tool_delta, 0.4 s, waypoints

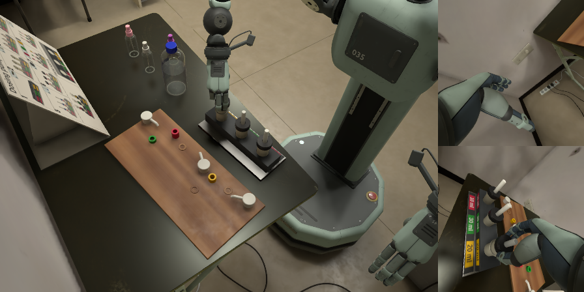R 18 712 627, 2 100 2, -3 2 -100, 33, tips 13 16 105, 20 63 106, 5 62 105, -8 36 47. L 310 611 194, 0 100 0, 73 0 69, 81, tips 13 10 103, 18 -89 104, 3 -89 105, -11 -90 102. Base. Camera 827, 1 83 56, 100 -1 0

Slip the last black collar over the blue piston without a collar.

R500500515500500500486t500508499i500496500m500497499r500500500 L500500500500500500500 B500500500
